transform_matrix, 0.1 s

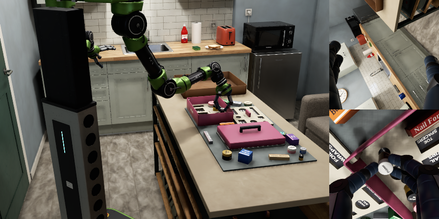R 608 -435 89, 0 0 -100, -26 97 0, 15, tips 0 -16 145, 12 15 147, -12 16 147. L 499 350 315, 89 -10 -45, -36 45 -82, 126, tips 0 75 145, 12 -74 147, -12 -74 147. Base. Camera -1055 -1222 827, 75 54 -38, 58 -82 -2
right matrix: -0.967 -0.256 -0.002 0.608 -0.256 0.967 0.002 -0.435 0.002 0.003 -1.000 0.089; gripper: 0.015; thumb: 0.000 -0.016 0.145; index: 0.012 0.015 0.147; middle: -0.012 0.016 0.147
left matrix: -0.283 -0.364 0.887 0.499 -0.888 0.450 -0.098 0.350 -0.363 -0.815 -0.451 0.315; gripper: 0.126; thumb: 0.000 0.075 0.145; index: 0.012 -0.074 0.147; middle: -0.012 -0.074 0.147
base: 0.000 0.000 0.000

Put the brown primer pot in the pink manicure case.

right matrix: -0.967 -0.254 0.001 0.608 -0.254 0.967 0.002 -0.436 -0.002 0.002 -1.000 0.083; gripper: 0.000; thumb: 0.000 -0.008 0.143; index: 0.012 0.008 0.145; middle: -0.012 0.009 0.145
left matrix: -0.283 -0.364 0.887 0.499 -0.887 0.451 -0.098 0.350 -0.364 -0.815 -0.451 0.315
